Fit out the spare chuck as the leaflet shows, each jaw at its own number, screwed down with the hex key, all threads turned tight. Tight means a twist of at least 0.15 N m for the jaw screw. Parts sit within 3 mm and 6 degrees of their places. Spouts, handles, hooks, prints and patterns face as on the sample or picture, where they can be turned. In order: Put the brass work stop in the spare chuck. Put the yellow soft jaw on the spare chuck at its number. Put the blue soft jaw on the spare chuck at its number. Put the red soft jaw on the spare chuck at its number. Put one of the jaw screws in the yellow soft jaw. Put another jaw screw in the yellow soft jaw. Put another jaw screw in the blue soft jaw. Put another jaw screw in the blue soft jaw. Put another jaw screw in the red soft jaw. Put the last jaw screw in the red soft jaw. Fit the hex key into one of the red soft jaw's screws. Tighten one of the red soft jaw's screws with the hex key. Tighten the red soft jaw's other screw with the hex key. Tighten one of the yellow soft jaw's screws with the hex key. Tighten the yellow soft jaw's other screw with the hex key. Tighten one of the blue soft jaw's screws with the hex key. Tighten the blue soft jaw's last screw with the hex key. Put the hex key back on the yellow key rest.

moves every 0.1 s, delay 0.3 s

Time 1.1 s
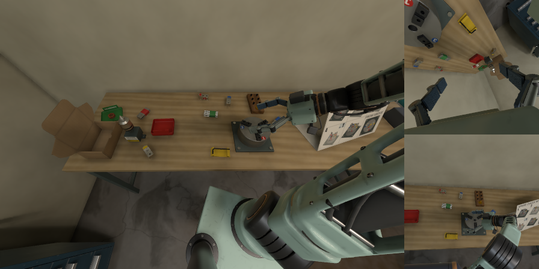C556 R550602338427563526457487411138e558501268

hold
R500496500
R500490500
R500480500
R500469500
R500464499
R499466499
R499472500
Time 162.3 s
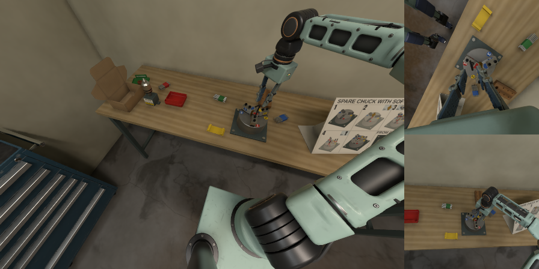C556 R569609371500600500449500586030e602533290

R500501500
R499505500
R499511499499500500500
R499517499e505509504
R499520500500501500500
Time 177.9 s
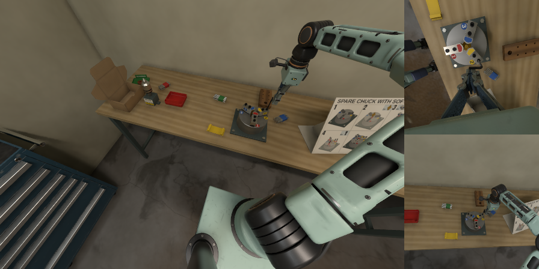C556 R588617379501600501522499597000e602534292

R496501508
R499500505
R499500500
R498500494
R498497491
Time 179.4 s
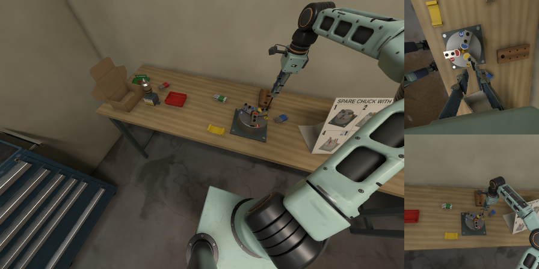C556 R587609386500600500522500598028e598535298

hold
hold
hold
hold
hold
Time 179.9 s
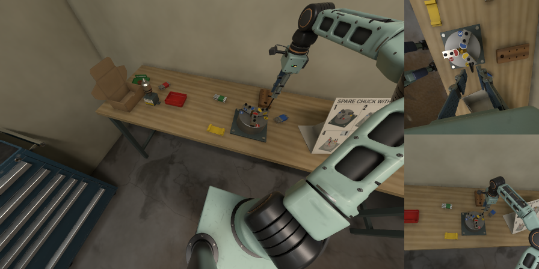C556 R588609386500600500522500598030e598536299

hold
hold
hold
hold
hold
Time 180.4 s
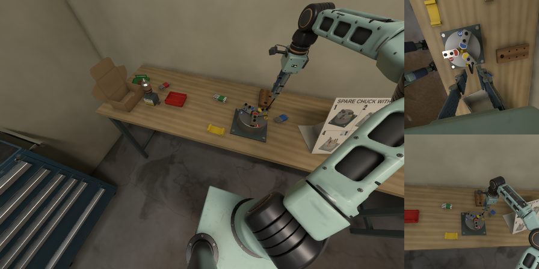C556 R588609386500600500522500598030e598536299

hold
hold
hold
hold
hold
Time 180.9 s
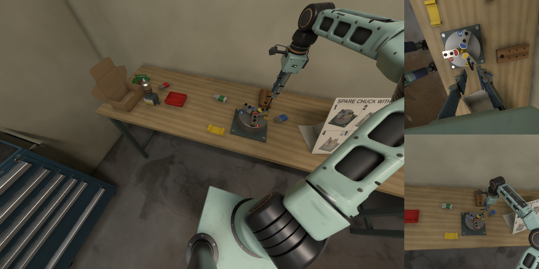C556 R588609386500600500522500598030e598536299

hold
R500503501500499500500
R500507501
R501513501500499501500
R501516501500499501500
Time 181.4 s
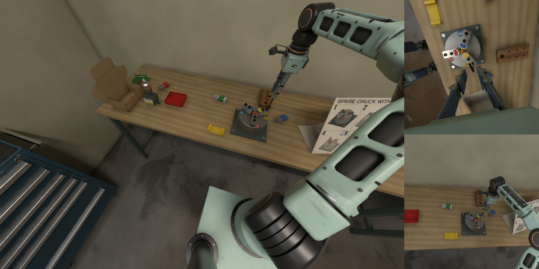C556 R588609387500600500522500598030e598536299

R500517500
R499514500
R500509500
R500505500500500500470
R500502500500502500500
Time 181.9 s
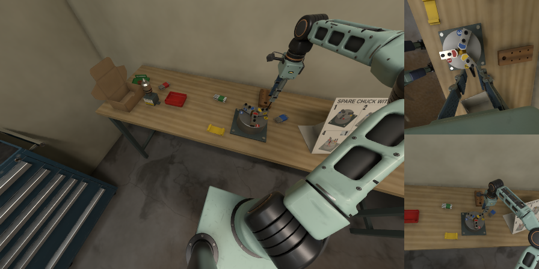C556 R588617387499600500520500598030e599538300

R500500500500505500500
R500500501500511500500
R500500501500516500500
R500501501500518500500
R500501501500519500500e498499501
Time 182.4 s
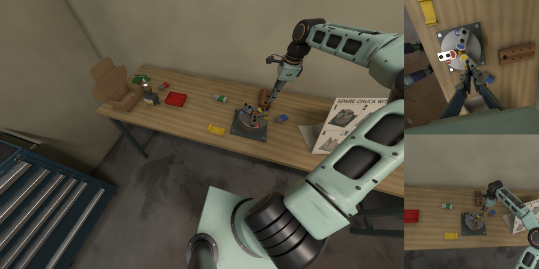C556 R588619387500600500525500597006e600539300

R500501501500519500500
R500501501500519500500
R501501501500519500500
R501502501500519500500
R501501501500520500500
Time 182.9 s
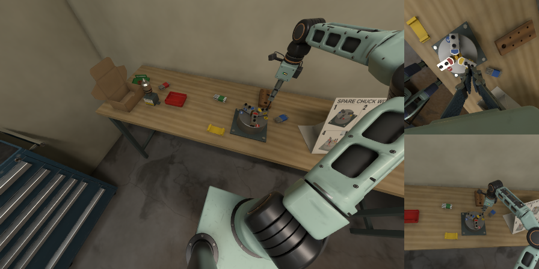C556 R588619388500600500557500582005e598537301

R501501502500519500500
R501501502500519500500e498500501
R501501501501519500500
R501501501501519500500
R502501501501519500500
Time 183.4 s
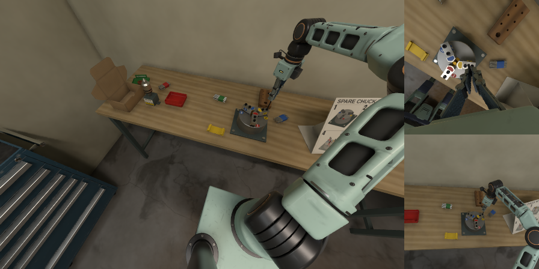C556 R589619388499600500582501557005e595535302

R502501501500519500500
R502501501500519500500
R501501501500517500500
R501501501500514500500
R501501501500508500500
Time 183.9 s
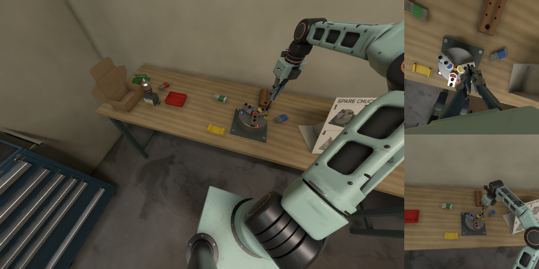C556 R589619389500600500597500525005e594533301

hold
hold
R499501500500494501500
R498500500499488501500
R498497500499491500500
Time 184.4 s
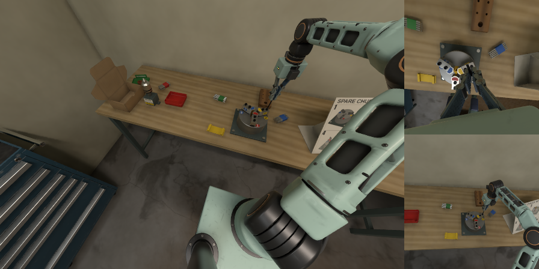C556 R590619389500600501600500509006e592532302

R499494501e502501499
R500489500501499500500
R500484500
R498488499
R496490500499499500500
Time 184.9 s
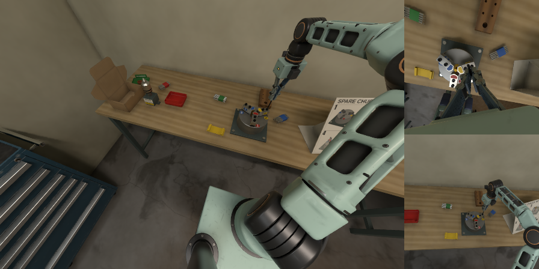C556 R589618388500600500598500521005e593533301

R491486498
R487484497
R487488496500502500500
R489494497500505500500
R494499499500506500500
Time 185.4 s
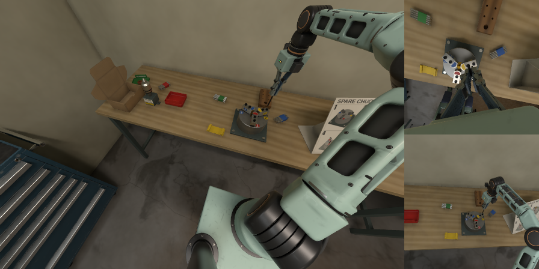C556 R587610388500600500598500522005e591531300

R498501500500505500500
hold
hold
hold
hold
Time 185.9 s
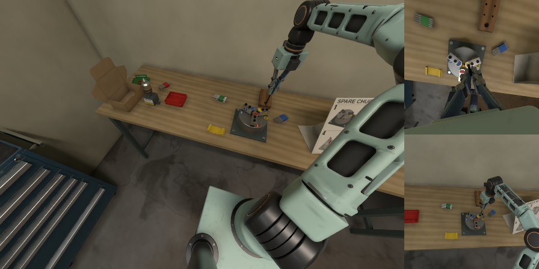C556 R583608387500600500599500514005e589528299

hold
R500504499501500500500
R500509498
R501513498502500500500
R501515498503500501500
R501511499
R500506499
R500504500
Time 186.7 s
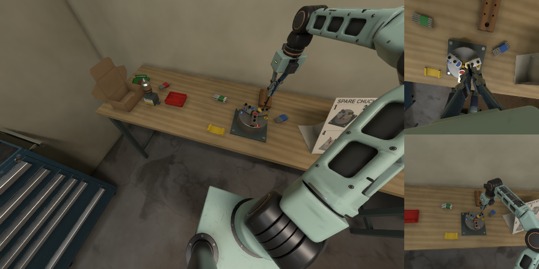C556 R583611386500600502599500514005e590527298

hold
hold
hold
hold
R501501501
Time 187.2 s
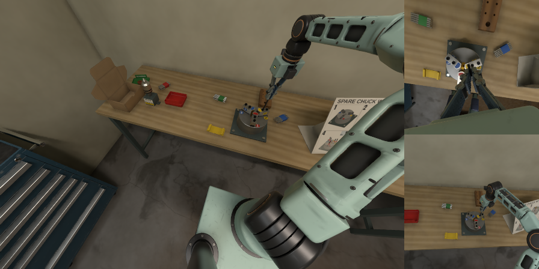C556 R583615386499600504599500514005e591528297

R501503501
R501504500
R500503500
R500502500
R500502500
R501503500
R501503500
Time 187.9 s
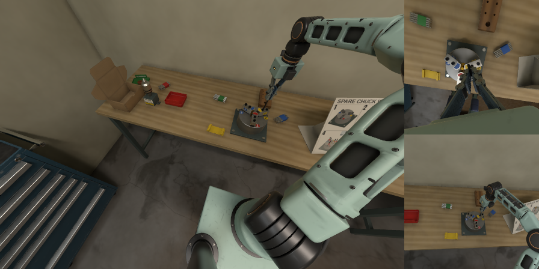C556 R583616386499600504599501514005e591528298

hold
R500501500500500499500
hold
hold
R501501500500499500516
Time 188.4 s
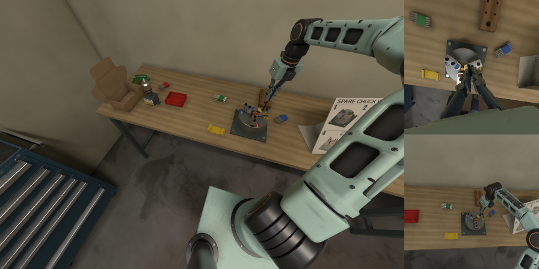C556 R583617386499600504599501514005e591529298

hold
R500501500500500500500
hold
R500499499
R501499494498500499500e502501498
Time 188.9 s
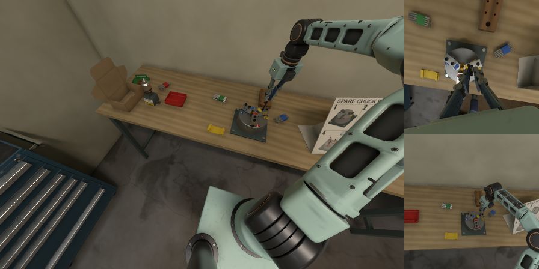C556 R584618386499600504599500515014e591528298

R502498487496500499500
R502498480
R502497477
R502497480
R500498486499500500478
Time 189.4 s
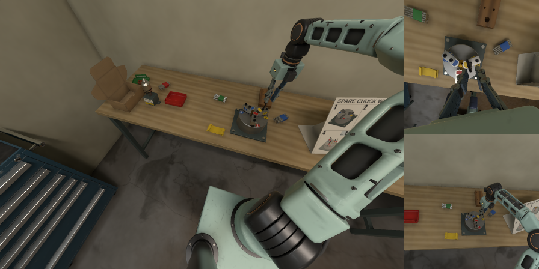C556 R584617382500600501599500515022e592528297

R492500495499498500500
R483499504500496500500
R477500515500495501500
R479500524500495500500
R491501530500495500500
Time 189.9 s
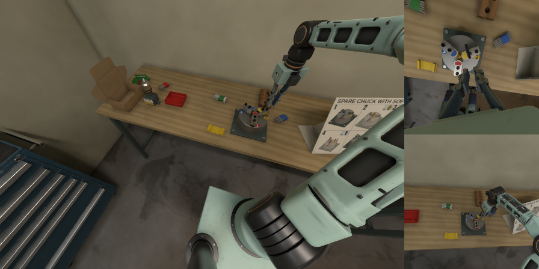C556 R583616375500600500599499517010e591523290

R505501531500496500500e502523527
R518501526500496500500
R526500517500495500500
R529500502500495500500
R528500488501495500500
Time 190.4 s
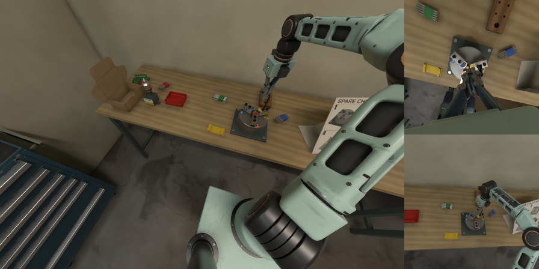C556 R578616389500600500597500525000e589530301

R518500476501495500500
R505500471500495500500
R490500472500495500500e503484477
R478500479500495500500e498486484
R471500494500495500500e494493498
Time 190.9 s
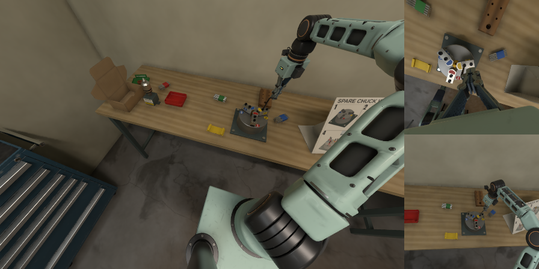C556 R590616385500600500594500534000e594532299

R470500508499495500500e492500511
R478501521499496500500e493509522
R490501528500496500500e495516526
R505501528500495500500
R518500524500495500500
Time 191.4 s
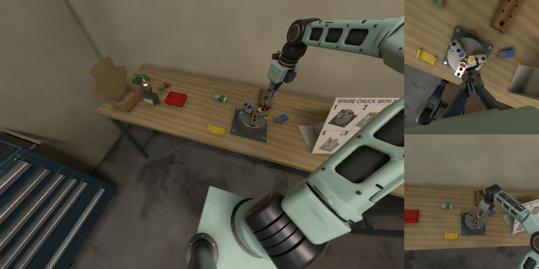C556 R578616381500600500590500543000e592527294

R527500511500495500500
R531500498500495500500
R525500483501495500500
R515500474501495500500
R500500470500495499500e508485474
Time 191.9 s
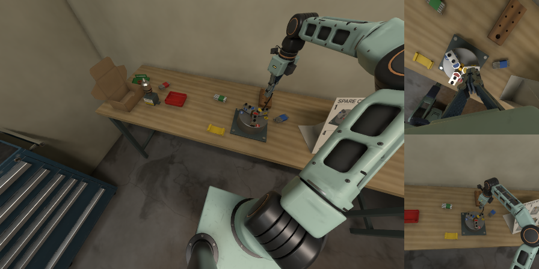C556 R585617391500600499586500551000e592535305

R486500473500496500500
R475500485500496500500
R470500497499495500500
R473501513499495500500
R481501524499495500500
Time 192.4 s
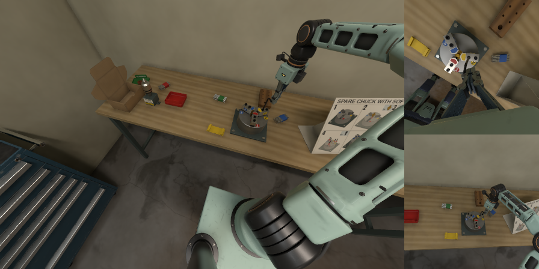C556 R588617380500600501582499558000e596530293

R495501529500495501500
R509500528500495500500
R522500519500495500500
R529501508500495500500e510513503
R530500492501496500500e514504489
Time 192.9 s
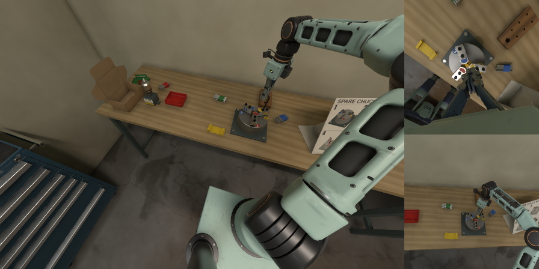C556 R578617388500600500575500566000e592532301

R523500480501496500500e514494479
R510500472500495499500e511487473
R496500471500495500500
R482500477500495500500
R473500487500495500500
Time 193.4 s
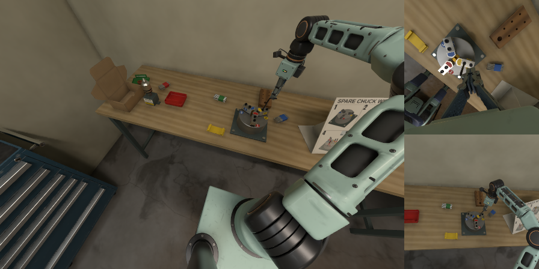C556 R590617386500600500569500572000e597536300

R470500503499495500500
R473500516499495500500
R485501526500495501500
R499501530500495501500
R515500525500496500500
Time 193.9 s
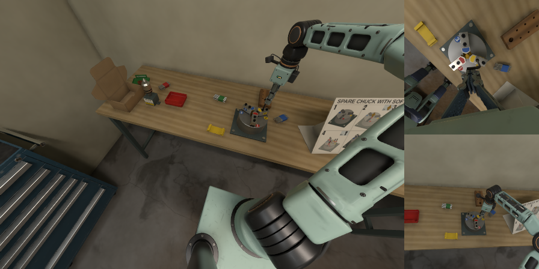C556 R579617380500600500562500578000e596530294

R525500517500496500500e505517511
R530500502501495500500e511510498
R528501489501495500500e513500486
R518500477500495499500e512491477
R505500470500495499500e510486473
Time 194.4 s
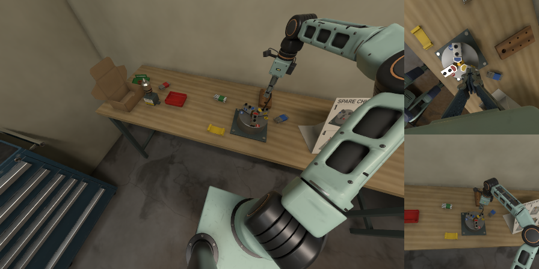C556 R584617392499600500555501583000e594538305

R490500472500495500500
R479500479500495500500
R474500491499495500500
R474500502499496500500
R480500511
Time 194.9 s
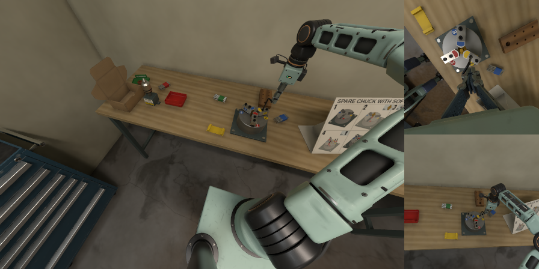C556 R587617380500600501547499588000e600533294

R487500514500499501500
R493500513
R497501510
R499501507
R499500504
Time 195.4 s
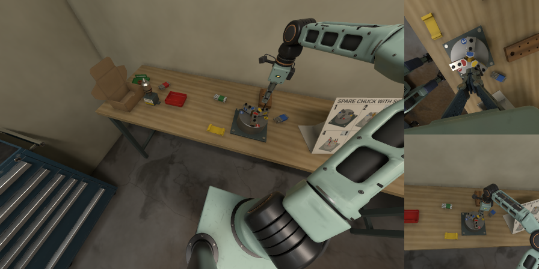C556 R577617382500600500542500591000e596532297

R498500498
R496499492
R497495492
R499490496
R502483500e499497497
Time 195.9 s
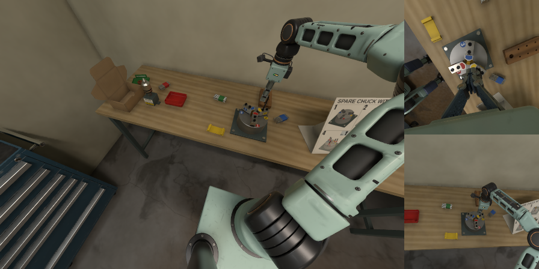C556 R576618384500600500542500591000e595533299

R506477502500500500530e499498499
R512483506
R517492510
R514500508
R507501505
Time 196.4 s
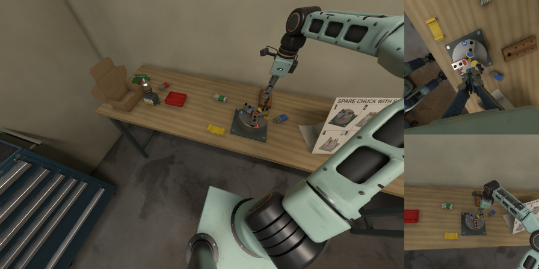C556 R577609383500600500542500591001e595531297

R502501501
R500501500
R500501500
hold
hold
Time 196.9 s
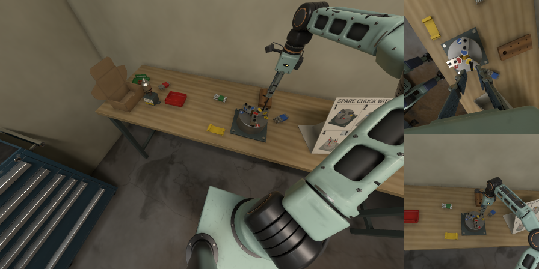C556 R582609386499600500542500591030e595533299

hold
hold
hold
hold
hold
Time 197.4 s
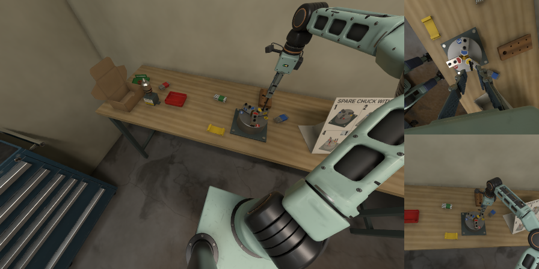C556 R582609386500600500542500591030e595533299

hold
hold
hold
hold
hold
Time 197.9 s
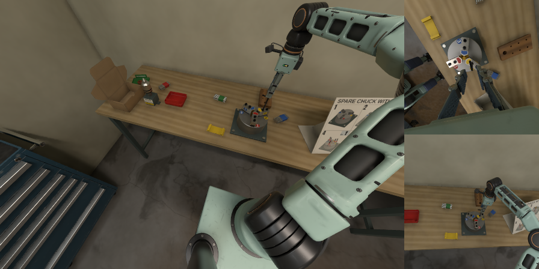C556 R582609386500600500542500591030e595533299

hold
hold
R500503500500501500500
R499507500499502499500
R499513501499503499500
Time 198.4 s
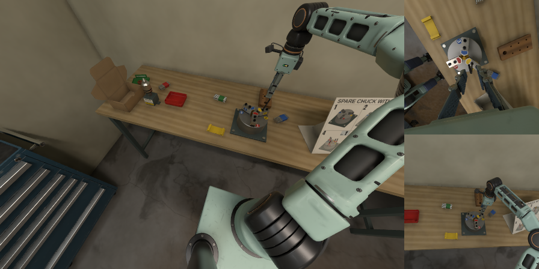C556 R582609386500600500542500591030e595533299

R499516501500503500500
R500517500
R500514500
R500510500
R500505500500500500470
